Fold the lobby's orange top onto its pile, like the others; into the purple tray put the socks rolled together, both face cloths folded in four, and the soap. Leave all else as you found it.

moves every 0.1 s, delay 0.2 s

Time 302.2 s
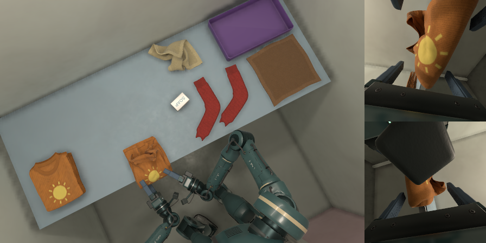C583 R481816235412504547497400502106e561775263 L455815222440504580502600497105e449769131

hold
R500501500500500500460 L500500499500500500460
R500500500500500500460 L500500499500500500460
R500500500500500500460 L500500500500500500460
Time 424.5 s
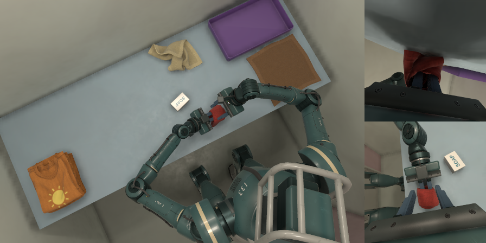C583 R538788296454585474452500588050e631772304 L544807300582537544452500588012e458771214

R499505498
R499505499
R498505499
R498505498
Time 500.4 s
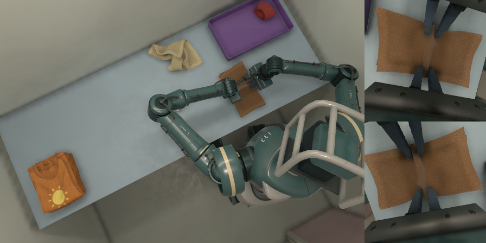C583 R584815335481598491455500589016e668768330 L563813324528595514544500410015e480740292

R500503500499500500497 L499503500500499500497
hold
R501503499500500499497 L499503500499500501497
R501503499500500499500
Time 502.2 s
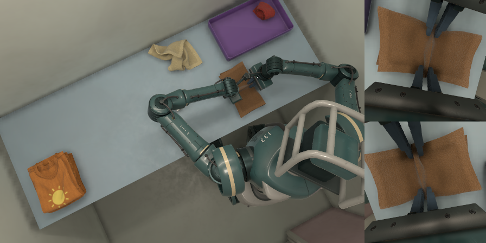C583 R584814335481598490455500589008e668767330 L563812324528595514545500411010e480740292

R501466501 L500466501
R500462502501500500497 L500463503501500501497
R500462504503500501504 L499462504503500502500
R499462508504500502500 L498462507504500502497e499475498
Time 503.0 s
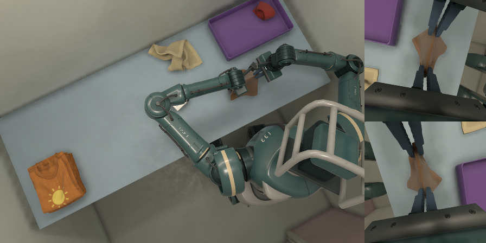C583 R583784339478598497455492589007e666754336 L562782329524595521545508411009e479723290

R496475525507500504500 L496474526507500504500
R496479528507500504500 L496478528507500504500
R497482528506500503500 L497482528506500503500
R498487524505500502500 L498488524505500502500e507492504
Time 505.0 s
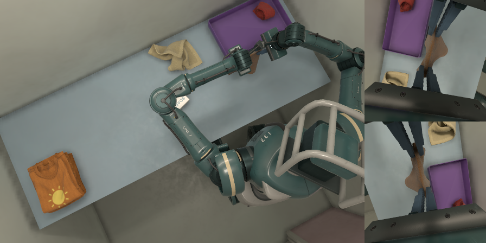C583 R581768358471595511456476587007e664747339 L560767347517592534544524413009e484715293

hold
hold
hold
hold
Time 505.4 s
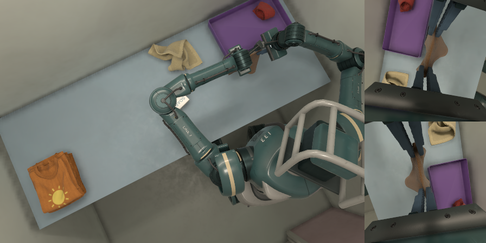C583 R581768358471595511456476587007e664747339 L560767347517592534544524413009e484715293

hold
hold
hold
hold
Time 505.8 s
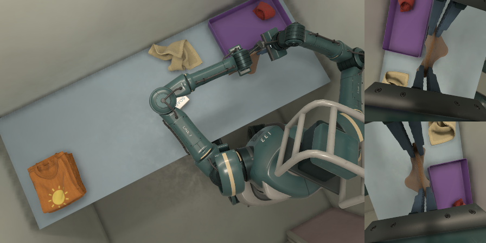C583 R581768358471595511456476587007e664747339 L560767347517592534544524413009e484715293

hold
hold
hold
hold
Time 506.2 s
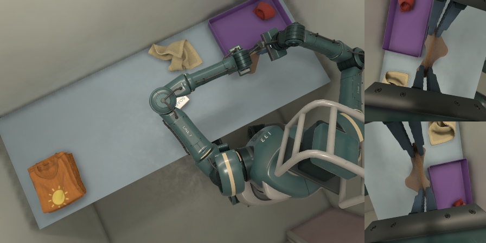C583 R581768358471595511456476587007e664747339 L560767347517592534544524413009e484715293

R500500508503500501500 L500500508502500501500
R500499518505500502500 L500499518504500502500
R500499527506500503500 L500499527506500503500
R499499533507500504500 L499499533508500504500
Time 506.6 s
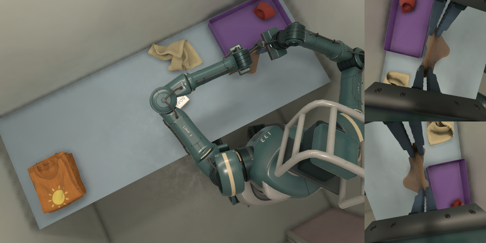C583 R581768361469594515457473586007e664747338 L560767351516592537543527414009e485715294

R498499536509500504500 L498499536509501504500
R498499536509500504504 L498499536509501504497e513499509
R497499534509501504500 L497499535509500504500e513497508
R497499534509501504500 L497498534509500504500
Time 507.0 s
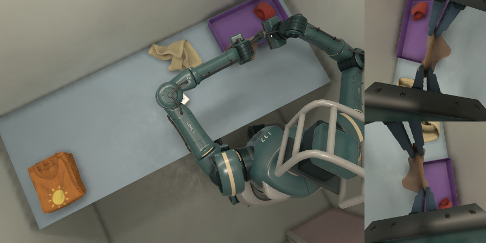C583 R581768376464590525458461582006e665747338 L559767366511588547541539418009e491716298

R496501534509500505500 L496500534509500505500
R495503534509500505500 L495503534509500505500
R495505533509500505500 L495506533509500505500
R494507532509500505500 L494508532509500504500
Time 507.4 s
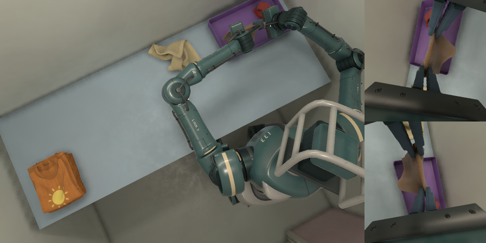C583 R579768391459583537462448576006e664748338 L558767381505581558538552424008e496717302

R495510530509500504500 L495509530509500504500
R495510527508500504500 L495510527508500504500
R496508520506500503500 L496508521507500503500
R497506514504500502500 L497506514505500502497e506502503
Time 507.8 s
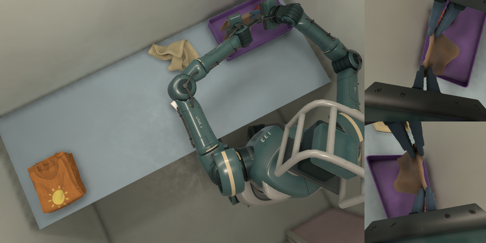C583 R577772404454575547465436569006e661752338 L555771394500574568535563431008e501721305

R498503507 L498503507e503499501
hold
R500499500
hold
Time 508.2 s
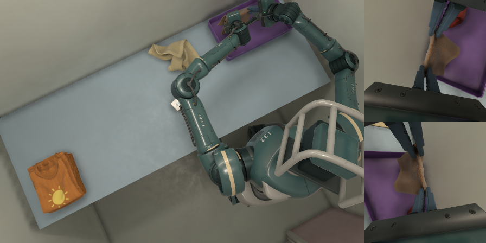C583 R576774408453573549466433566006e660753338 L554772398499571571534567434008e503722306

hold
hold
hold
hold
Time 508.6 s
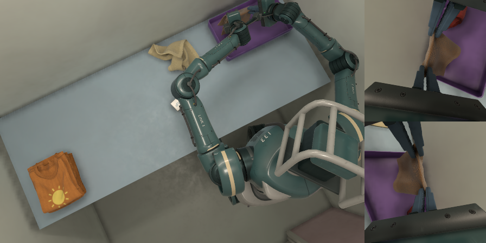C583 R576774408453573549466433566006e660753338 L554772398499571571534567434008e503722306

hold
hold
hold
hold
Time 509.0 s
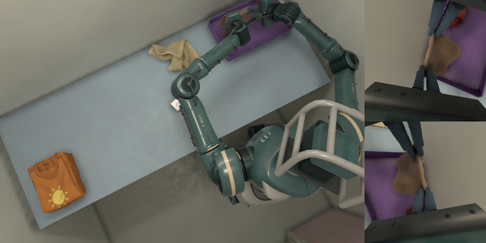C583 R576774408453573549466433566006e660753338 L554772398499571571534567434008e503722306

hold
hold
hold
hold
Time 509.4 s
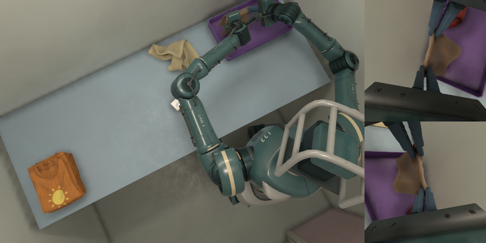C583 R576774408453573549466433566006e660753338 L554772398499571571534567434008e503722306

hold
hold
hold
hold
R502497496498500499500 L502497496498500499500
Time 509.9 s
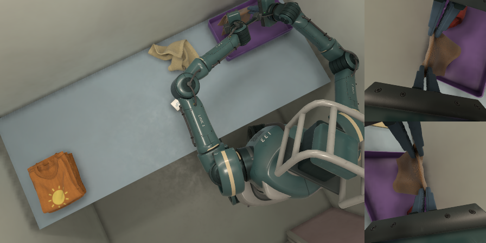C583 R576774408453573549466433566006e660753338 L554772398499571571534567434008e503722306

R504493491494500497500 L504493491494500497500
R506488486491500496500 L506489486491500495500
R507488483489500494500e498483504 L508487483489500495500
R508489480488500493500 L509488480488500494500
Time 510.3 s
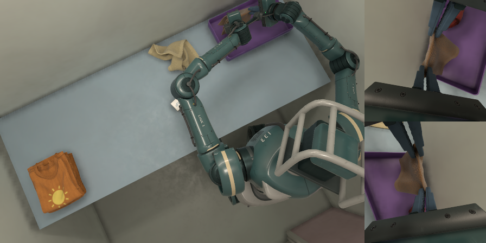C583 R577772406455577545464438570006e660750339 L556770395501575566536562430008e502720306

R509491479487500494500 L509490479487500494500
R509493479487500494504 L508493478487500493500
R509496478487500494500 L509496478487500493500
R509499476487500493500 L509499475487500494500
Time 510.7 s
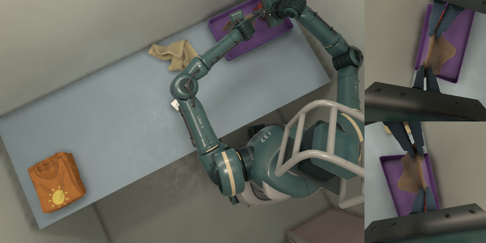C583 R581767397462587530460455580006e659744340 L559765387508585552540545420008e501718305

R510501473487500493500 L510501473487500494500
R510502471487500493500 L510502471487500494500e495500497
R510502470488500494500 L509502470487500494500e494501497
R510502472488500494500 L509501471488500494500e494501497
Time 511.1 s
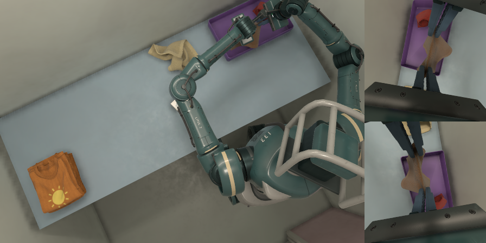C583 R585767386470595512457475587005e658742341 L563765375517592535543525413007e500718304

R509503475488500494500 L508504474488500494500
R506509482489499494500 L507510481489500495500
R505518488492499495500e501499500 L505518488492500496500
R504530495495500497500e508501498 L504529495495500497500
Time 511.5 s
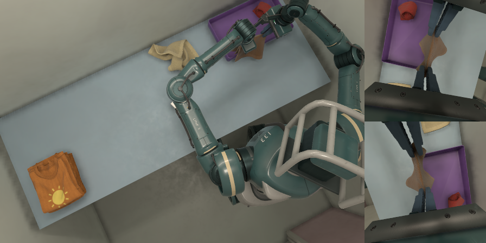C583 R588768374479598495455494589005e658743340 L567766364525595518545505411007e498720303

R503537502 L503538502498500499500
R499537515502500502500 L499537515502500501500
R495532527505500503500 L495531528505500502500
R491524533508500504500 L492524533507500504500
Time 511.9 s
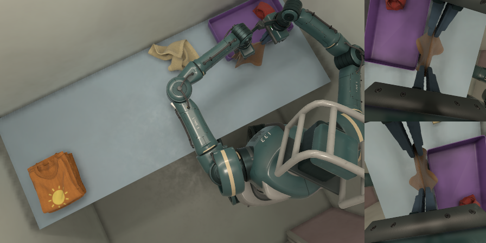C583 R590781373482598489455501589005e660746340 L569780363528595513545499411007e499728305

R487519534509500504500 L488520534509500505500e512507506
R486515533509500505500 L486515533509500504500e509504504
R486512530508500505504 L487511531509500504500
R488507524507500503500 L489507525507500503500
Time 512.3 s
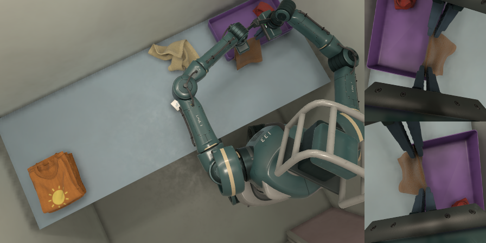C583 R586791387476597500455489589005e654749340 L565790377523595523544511411007e504732308

R491503518505500502500 L492504518505500502500
R495501510503500502500 L495501509
R498500503
L500499500501500501500
